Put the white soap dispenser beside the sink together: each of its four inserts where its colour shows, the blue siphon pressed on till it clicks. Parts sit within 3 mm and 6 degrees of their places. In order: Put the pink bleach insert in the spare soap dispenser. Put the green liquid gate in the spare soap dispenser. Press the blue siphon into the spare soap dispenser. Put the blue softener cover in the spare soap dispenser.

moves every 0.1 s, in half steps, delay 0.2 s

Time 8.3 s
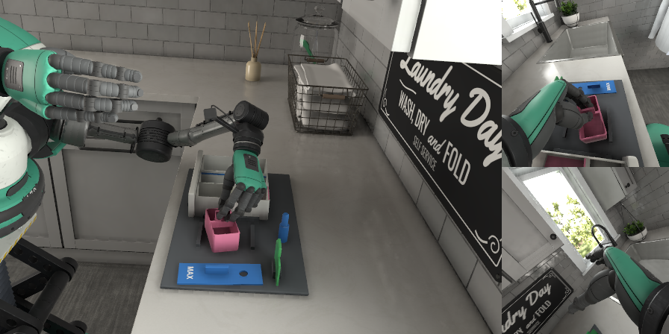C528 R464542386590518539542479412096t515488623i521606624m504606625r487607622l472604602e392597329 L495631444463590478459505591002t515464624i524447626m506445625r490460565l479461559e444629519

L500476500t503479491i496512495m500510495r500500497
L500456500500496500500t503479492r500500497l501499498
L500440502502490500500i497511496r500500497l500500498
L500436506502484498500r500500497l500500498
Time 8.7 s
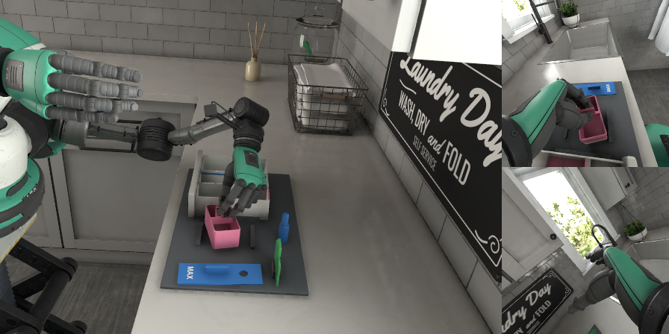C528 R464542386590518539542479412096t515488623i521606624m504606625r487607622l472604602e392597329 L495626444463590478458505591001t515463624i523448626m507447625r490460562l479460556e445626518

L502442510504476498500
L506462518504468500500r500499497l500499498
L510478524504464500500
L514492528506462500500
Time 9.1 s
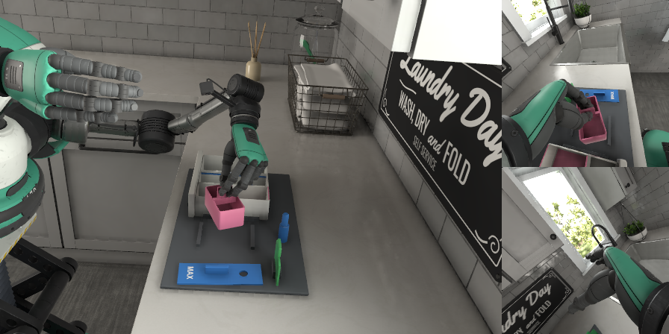C528 R464542386590517539542479412096t515488623i521606624m504606625r487607622l472604602e392597329 L496615446468591474443503582001t515463624i524448626m507446625r490460559l479460553e446621521

L514496530506462500500r500499499l500499498e492496538
L514498532506462500500
L512496532506462500500
L512496530506462500500r499499499
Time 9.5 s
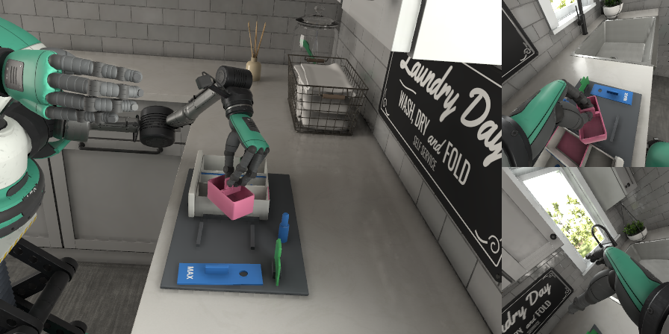C528 R464543386590518539542479412096t515488623i521606624m504606625r487607622l472604602e392597329 L499614452475592470423500564001t515463624i524448626m507446625r490459557l478459551e444621528

L514496530506462500500
L514496530506462500500
L512496530506462500500
L512496530506462500500
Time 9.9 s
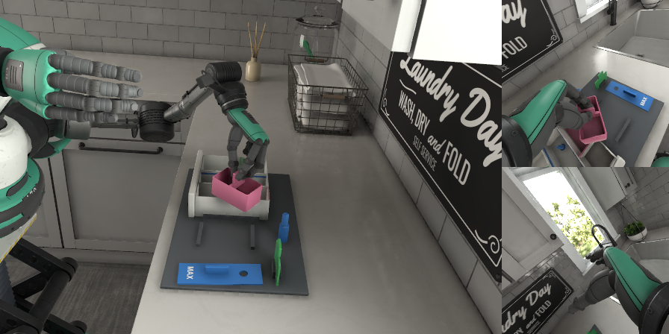C528 R464542386590518539542479412096t515488623i521606624m504606625r487607622l472604602e392597329 L503613459484593467408498539001t515463624i524448626m507446625r490458556l478459551e442620533

L514496530506462500500
L514498530506462500500
L514498530506462500500
L512496528506462500500
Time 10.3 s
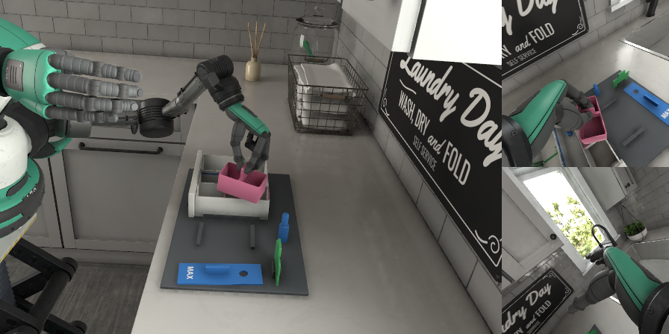C528 R464542386590518539542479412096t515488623i521606624m504606625r487607622l472604602e392597329 L506613465493594468401497512001t515463624i524448626m507446625r490458556l478459551e441619536

L510496524506466498500t504479491r500499500
L508498518504476498500
L504500512502484500500
L502498504
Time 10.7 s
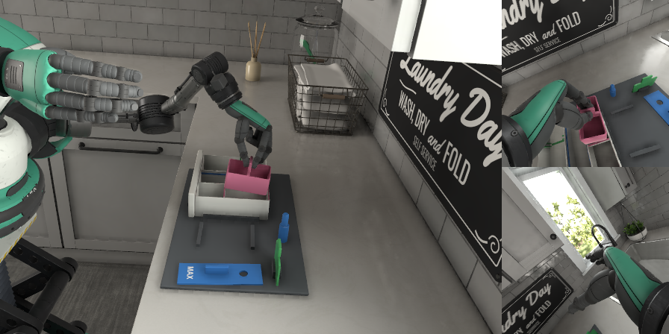C528 R464542386590517539542479412096t515488623i521606624m504606625r487607622l472604602e392597329 L509612471502595470401498488001t515463624i524448626m507446625r490457556l478459551e441617537

hold
L500498500
hold
L498500500
L496504498500500498500
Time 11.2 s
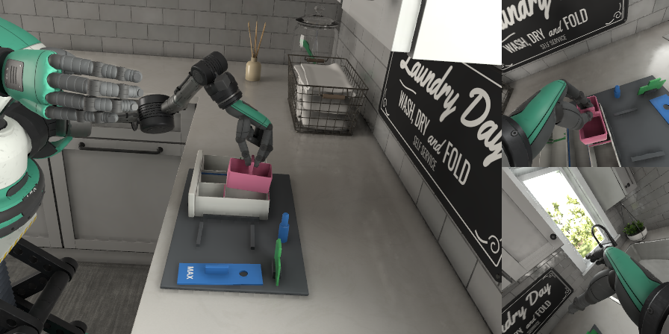C528 R464542386590518539542479412096t515488623i521606624m504606625r487607622l472604602e392597329 L509612471502596471401498485001t515463624i524448626m507446625r490457556l478459551e441616536

L494506498498502496500
L494508498496502496500
L496510500498500498500
L498510500
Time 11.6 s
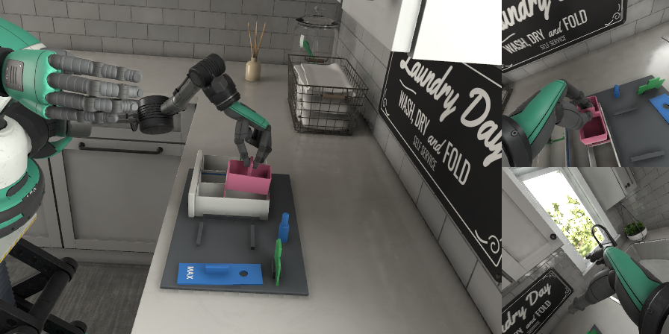C528 R464542386590518539542479412096t515488623i521606624m504606625r487607622l472604602e392597329 L508613471504595469401499486001t515463624i524448626m507446625r490457556l478459551e441618538

L500512500
L502508498
L506504498
L506502496
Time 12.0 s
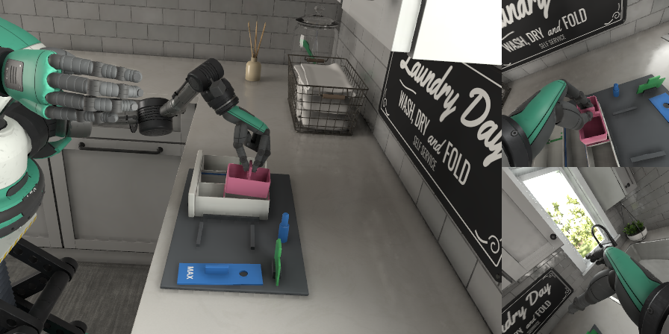C528 R464542386590518539542479412096t515488623i521606624m504606625r487607622l472604602e392597329 L508616471504595469401500486001t515463624i524448626m507446625r490457556l478459551e440620538

L504502496498500498500
L500502500496500496500
L498504504494500496500
L496506506494500496500
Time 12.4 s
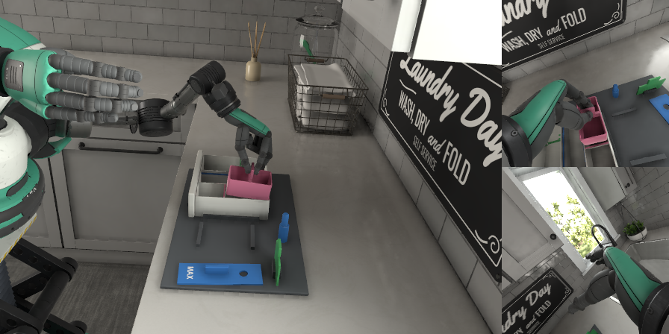C528 R464542386590518539542479412096t515488623i521606624m504606625r487607622l472604602e392597329 L509616470505595468401501486001t515463624i524448626m507446625r490457556l478459551e440620538

L496506504494500496500
L498504504494500496500
L496506504494500496500e490506518
L496508504494500496500
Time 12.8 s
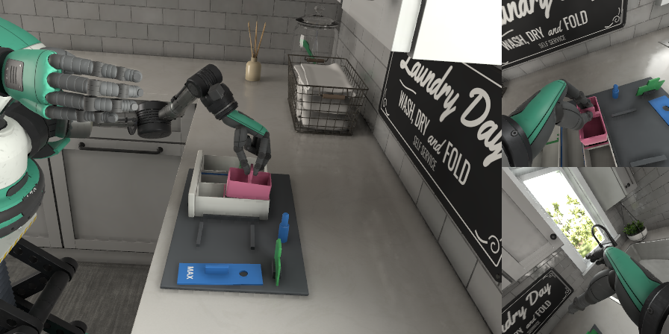C528 R464542386590518539542479412096t515488623i521606624m504606625r487607622l472604602e392597329 L509618471508593464401503486001t515463624i524448626m507446625r490457556l478459551e438623541

L496506506494500496500
L496504504494500496500
L494506504496500496500
L496506504496500496500
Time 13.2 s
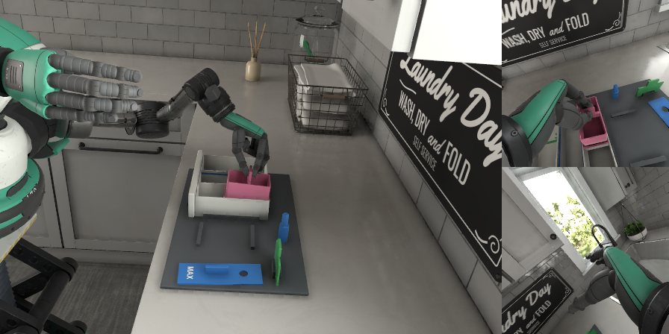C528 R464542386590518539542479412096t515488623i521606624m504606625r487607622l472604602e392597329 L508619472511591460401505485001t516463624i524448626m507446625r490457556l478459551e436625544

L496506504496500496500
L496510502
L496510502498500498500
L496510502498500500500
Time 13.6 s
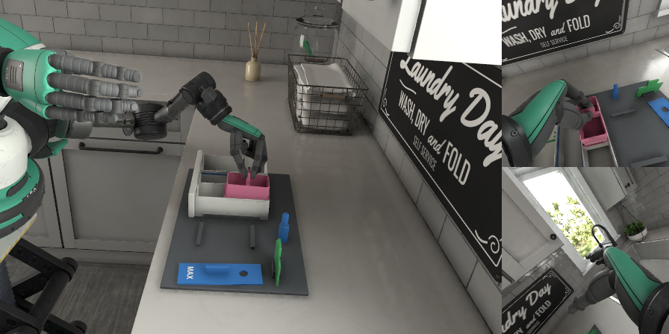C528 R464542386590518539542479412096t515488623i521606624m504606625r487607622l472604602e392597329 L507621472513590458401508485001t516463624i524448626m507446625r490457556l478459551e434627547

L498510502
L498510500
L500510500
L500512500
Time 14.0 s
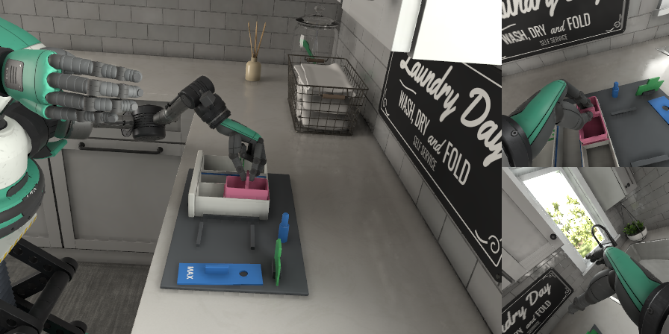C528 R464542386590518539542479412096t515488623i521606624m504606625r487607622l472604602e392597329 L507623472513589457401507485001t515463624i524448626m507446625r490457556l478459551e433629548

L500512500
L498512500
L498510500
L498510500t505479492
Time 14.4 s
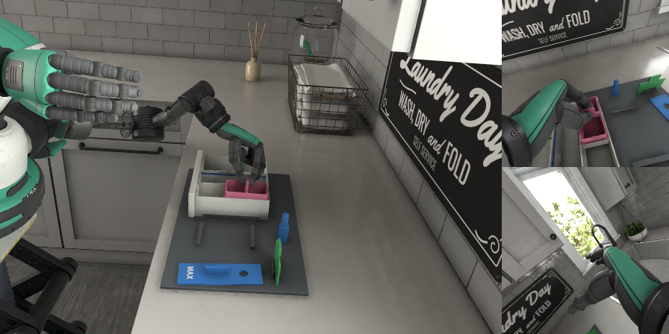C528 R464542386590518539542479412096t515488623i521606624m504606625r487607622l472604602e392597329 L507626472513589457401507485001t515463624i524448626m507446625r490457556l478459551e433630548

L500510500
L500512500
L500512500
L498512500
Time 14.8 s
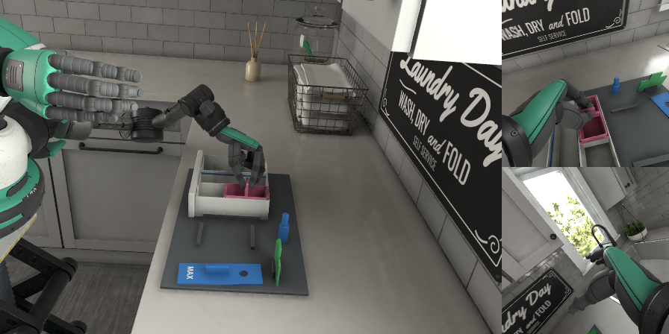C528 R464542386590518539542479412096t515488623i521606624m504606625r487607622l472604602e392597329 L507628472513589457401507485001t516463624i524448626m507446625r490457556l478459551e432631548

L498510500
L498508500
L500506500
L500500500500500500500
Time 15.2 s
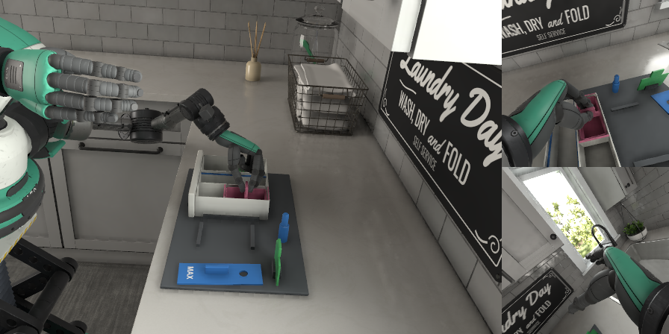C528 R464542386590517539542479412096t515488623i521606624m504606625r487607622l472604602e392597329 L507630472514589457401508485001t516463624i524448626m507446625r490457556l478459551e431632549

hold
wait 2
L500500500
hold
Lt503480492i497511496m498509496
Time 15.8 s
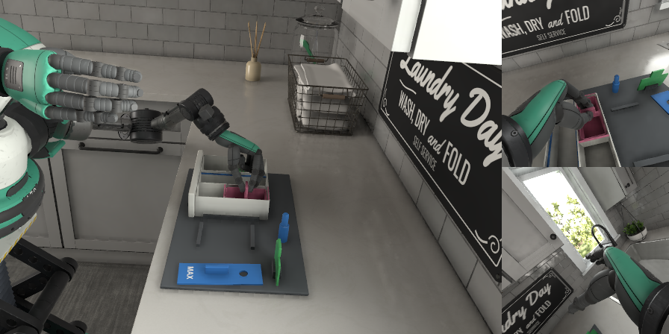C528 R464542386590517539542479412096t515488623i521606624m504606625r487607622l472604602e392597329 L507630472514589457401508485001t516463624i525448626m507446625r490457556l478459551e431632549

Lt501490497i499505498m499504498
L500498500t500501500i499500500m501500500
Li499499500m501499500
L500498500t500501500i500498500m500498500
Lt500501500i500498500m500498500
Lt501503500i500497500m500497500
Lt500509500i500489500m500491500r500501504l501502502
L500494500t500512500i500485499m499487500l501502505
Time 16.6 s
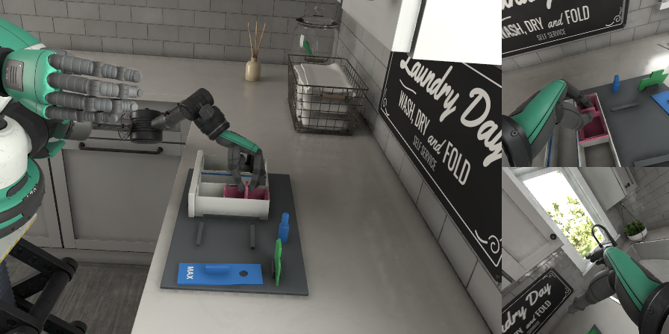C528 R464542386590518539542479412096t515488623i521606624m504606625r487607622l472604602e392597329 L507630472513589457401508485006t516466624i524445626m508444625r490457556l478459551e431632549

L500484500t499508500i500488499r500503504l500501504
L500472494t499503500r500501505l500499504
L504460482r500501505l500500504
L512460464500502502500r500500504l501501504
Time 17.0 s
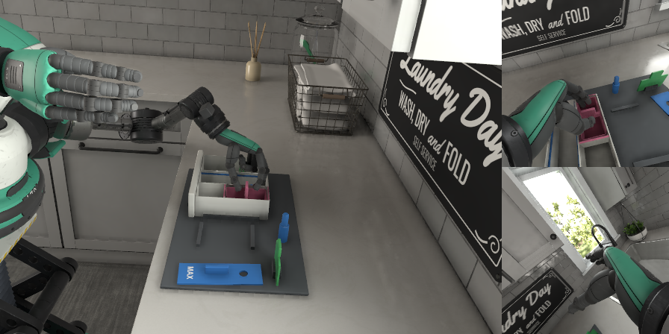C528 R464542386590518539542479412096t515488623i521606624m504606625r487607622l472604602e393597329 L507628472514589457401508485030t515476624i524431625m507431625r490460561l478460555e432631548

L520470440502504502500
L524482418502506502500r500500501
L528490404500506502500
L532494398500506502500
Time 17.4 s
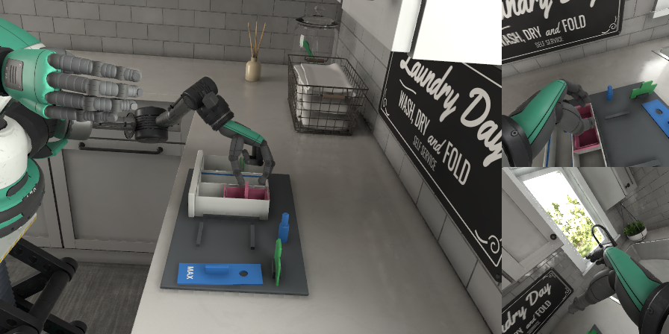C528 R464542386590518539542479412096t515488623i521606624m504606625r487607622l472604602e393597329 L510621463511590458401507487031t515476624i524430625m507430625r490460565l479461559e440626537

L532496396500506502500e528470412
L532498396500506502500e522466412
L530498400500506502500
L528502412500506502500
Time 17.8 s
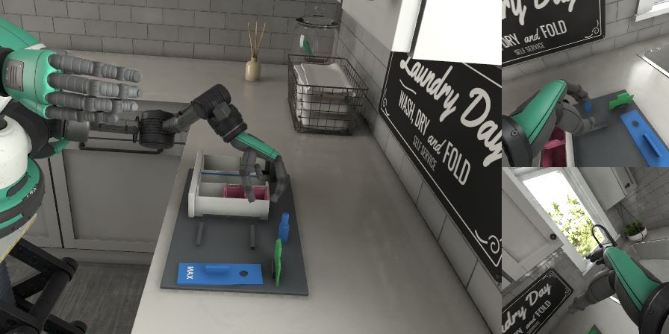C528 R464542386590518539542479412096t515488623i521606624m504606625r487607622l472604602e392597329 L517620441507590457400504492031t515476624i524430625m507430625r490460566l479461559e446620518

L522506428
L516510450500502500500
L508510474
L504508492
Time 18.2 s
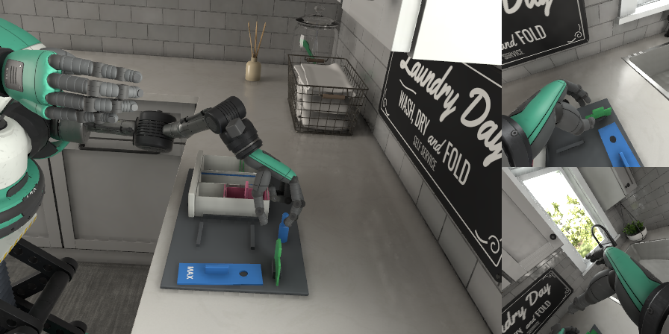C528 R464543386590518539542479412096t515488623i521606624m504606625r487607622l472604602e393597329 L522621424503591458400502496031t515476624i524430625m507430625r490460566l479461559e447615503

hold
hold
hold
hold
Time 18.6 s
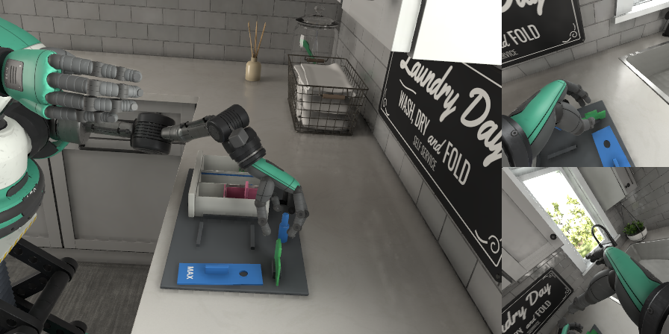C528 R464542386590518539542479412096t515488623i521606624m504606625r487607622l472604602e393597329 L523622422503591458400502496031t515476624i524430625m507430625r490460566l479461559e447616502

L500508498500502500500t500495500i500505500m500505500
L502518496
L502528494500504500500t500495500i499505500m500505500
L500532494t500495500i499505500m500506500
L500530496t500496500i500505500m500505500
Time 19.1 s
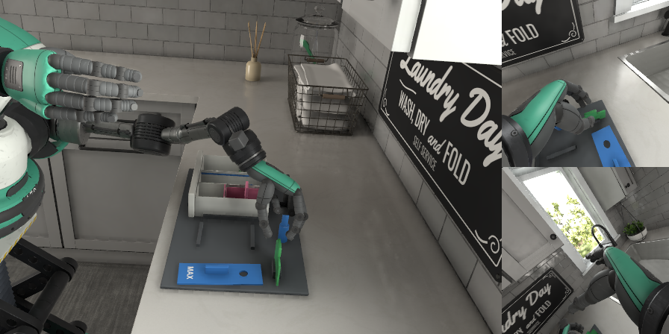C528 R464542386590518539542479412096t515488623i521606624m504606625r487607622l472604602e392597329 L523624421503591458400502497022t515472624i524435625m507435625r490460566l479461559e447617502

L500520498500500498500t500496500i500505500m500506500
L500512500t500496500i500505500m500506500
Lt500496500i500505500m500506500
Lt500495500i500505500m500506500
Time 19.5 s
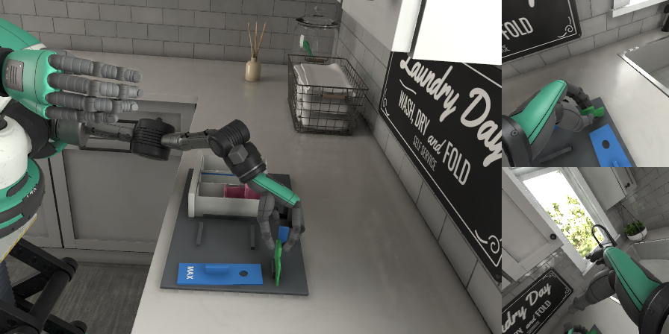C528 R464542386590518539542479412096t515488623i521606624m504606625r487607622l472604602e392597329 L523630420503591458400503499011t515467624i524440625m507441626r490460566l479461559e447620502

Lt500495500i500505500m500505500
Lt500500499i500505500m499501499
Lt500492497i499503498m499505497
Lt501483494i498506497m499508495r500500497l500500498
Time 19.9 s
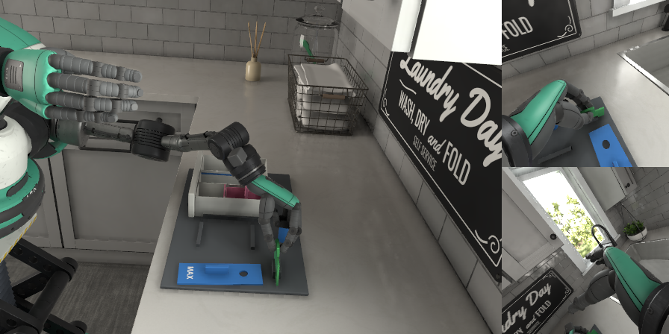C528 R464542386590517539542479412096t515488623i521606624m504606625r487607622l472604602e392597329 L523630421503591458400503499003t515464625i524446626m507446627r490460566l479461559e447620502

Lt503476491i498507496m499511495l501500497
L498496500r500500497
L498488498i498509496m499511494r500500497l501499497
L498478498t502480492r500500497
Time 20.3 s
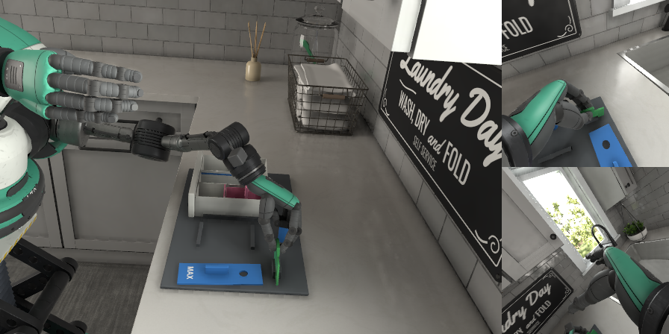C528 R464542386590518539542479412096t515488623i521606624m504606625r487607622l472604602e392597329 L523630421503591458400503498001t515462624i524446625m506446626r490460563l479461557e447620502

L498464502r500500497l500500498
L498452508r500499497l500500498
L496446526502500502500
L490452548r500499498l500499498e504476532
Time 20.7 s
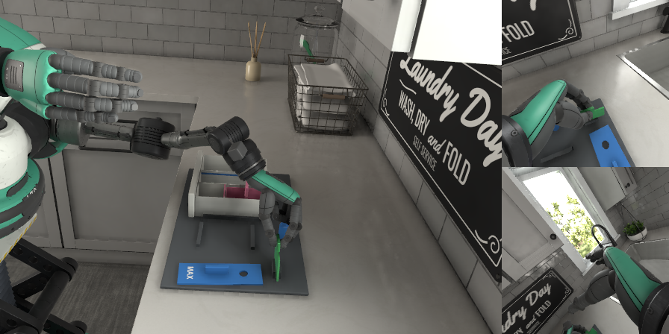C528 R464542386590518539542479412096t515488623i521606624m504606625r487607622l472604602e392597329 L523625421503591458400503498001t515462624i523446625m507447625r490460560l479461554e447617501

L486462572504500502500
L482472590504500502500r500499498
L480478600504500504500
L478480604506500504500l500499499
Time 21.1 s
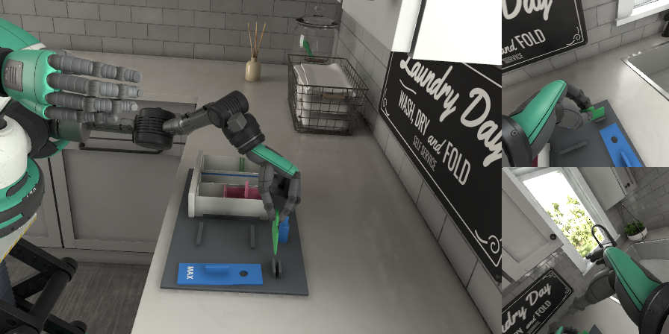C528 R464542386590517539542479412096t515488623i521606624m504606625r487607622l472604602e392597329 L521616432502592460400502498001t515462624i523446625m507447625r490459558l479460552e447614511

L478478604506500504500r499499499
L478478604506500504500e486498572
L478480604504500506500e482496570
L478478602504500504500
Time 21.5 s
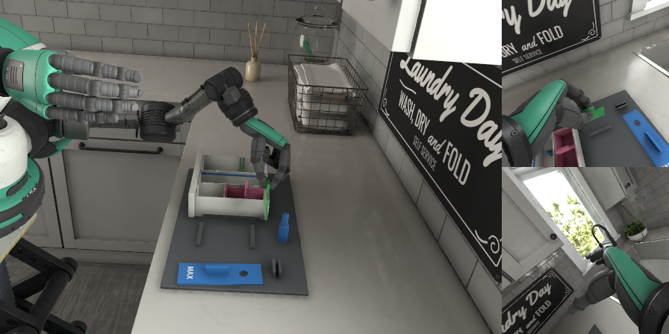C528 R464542386590517539543479412096t515488623i521606624m504606625r487607622l472604602e392597329 L516611454501593463400500498001t515462624i523446625m507447625r490458556l478459551e445616527

L478478602506500504500
L478480604506500504500
L478478604506498504500
L480478602506498504500
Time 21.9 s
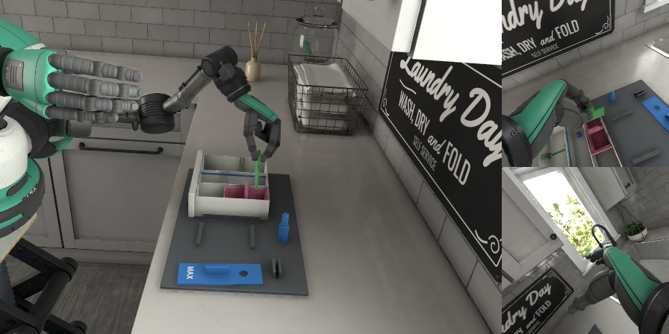C528 R464542386590517539542479412096t515488623i521606624m504606625r487607622l472604602e392597329 L511607476499594466400497497001t515462624i523446625m507447625r490458556l478459551e440616540

L480482596506500504500
L482488584504500504500
L486502562
L492518540502500502500
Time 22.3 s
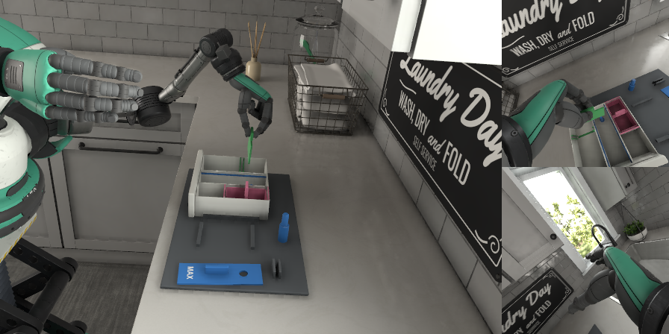C528 R464542386590517539542479412096t515488623i521606624m504606625r487607622l472604602e392597329 L507603497497595470400495496001t515462624i523446625m507447625r490458556l478459551e434615550

L496528518e484510520
L498530506
L500526500
L500516500
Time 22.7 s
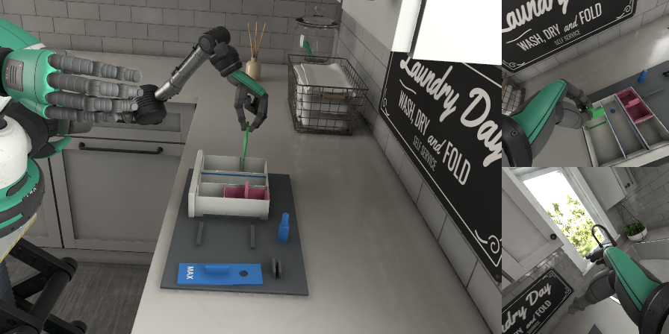C528 R464542386590518539542479412096t515488623i521606624m504606625r487607622l472604602e392597329 L505607504496595471400494496001t515462624i523446625m507447625r490458556l478459551e431617554

L500508500
hold
hold
hold
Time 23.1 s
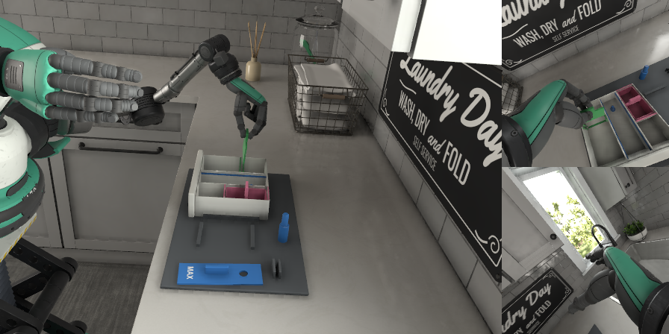C528 R464542386590518539542479412096t515488623i521606624m504606625r487607622l472604602e392597329 L505611504496595471400494496001t515462624i523446625m507447625r490458556l478459551e430619555

hold
L490504498500508492500
L484508498500514486500
L486510500500510490500
L494508500
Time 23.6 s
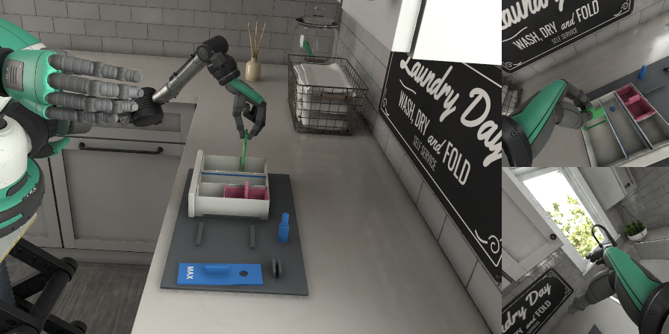C528 R464543386590518539542479412096t515488623i521606624m504606625r487607622l472604602e392597329 L504612504499596471400499501001t515462624i523446625m507447625r490458556l478459551e428621557

hold
hold
hold
hold
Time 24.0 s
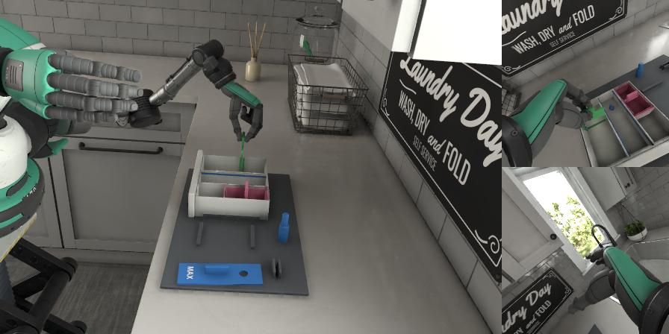C528 R464543386590518539542479412096t515488623i521606624m504606625r487607622l472604602e392597329 L503613504500596471400501503001t515462624i523446625m507447625r490458556l478459551e427622558

L500500502
L500504502498504498500
L502508502498506498500
L500510502
L500508502500502500500
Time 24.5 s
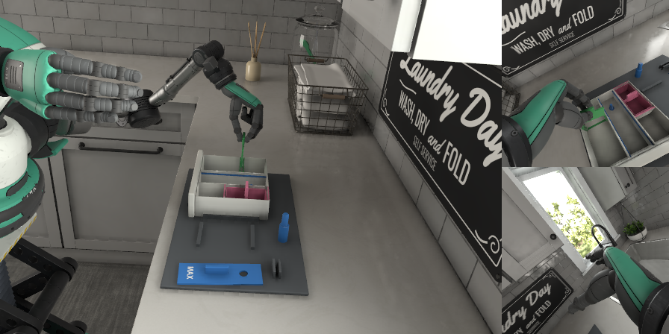C528 R464542386590518539542479412096t515488623i521606624m504606625r487607622l472604602e392597329 L503614504500595470400502505001t515462624i523446625m507447625r490458556l478459551e426623559

L500508498
L500508494
L500506496498500500500
L500506502494500500500
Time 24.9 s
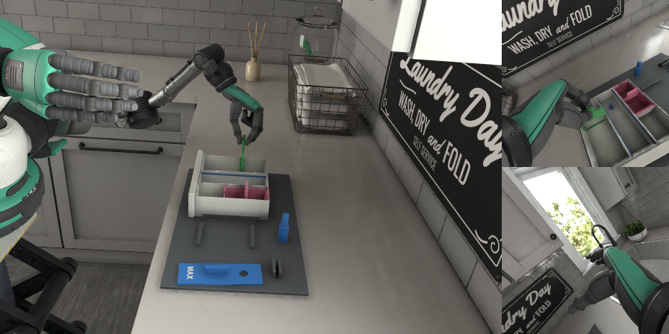C528 R464542386590518539542479412096t515488623i521606624m504606625r487607622l472604602e392597329 L503616504500595470400502506001t515462624i523446625m507447625r490458556l478459551e425623559

L500506506492500500500
L498506506492500500500
L498506506494500500500
L498506506494500500500
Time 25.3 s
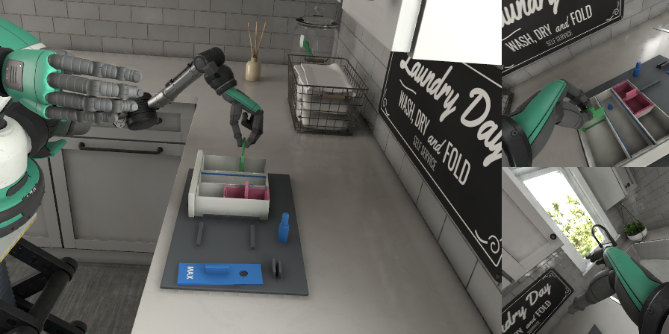C528 R464542386590518539542479412096t515488623i521606624m504606625r487607622l472604602e392597329 L503617504500594466400502506001t515462624i523446625m507447625r490458556l478459551e424625560

L500506504494500500500
L500506504494500500500
L498510506494500500500
L498512506494500500500
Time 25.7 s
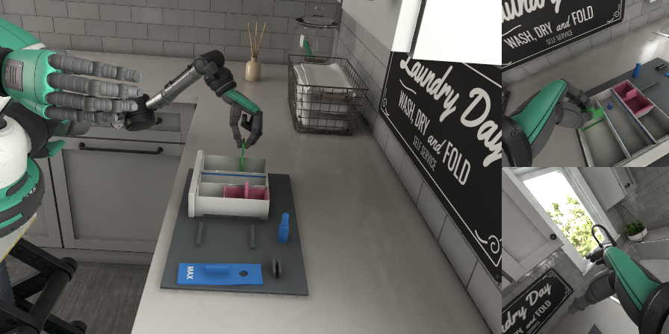C528 R464542386590517539542479412096t515488623i521606624m504606625r487607622l472604602e392597329 L503618505500592462400502506001t515462624i523446625m507447625r490458556l478459551e422627561

L500514506
L500514504498500500500
L500498502
hold
